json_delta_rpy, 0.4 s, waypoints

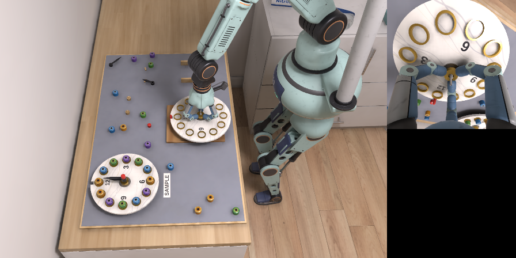R 404 186 57, 1 0 -100, 8 100 0, 21, tips 0 -19 132, 15 8 132, -16 10 132. Base. Camera 469 1031 1126, -3 -59 -81, -100 4 0

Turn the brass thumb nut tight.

{"arm": {"position": {"x": 0.2, "y": -0.9, "z": 0.1}, "rotation": {"roll": 0.0, "pitch": 0.3, "yaw": -51.7}, "grip": 0.04, "thumb": {"thumb_x": 0.0, "thumb_y": 7.8, "thumb_z": -4.8}, "index": {"index_x": -11.4, "index_y": -6.7, "index_z": -8.0}, "middle": {"middle_x": 11.6, "middle_y": -9.0, "middle_z": -7.9}}, "base": {"forward": 0.1, "left": 0.0, "turn_left": 0.0}}
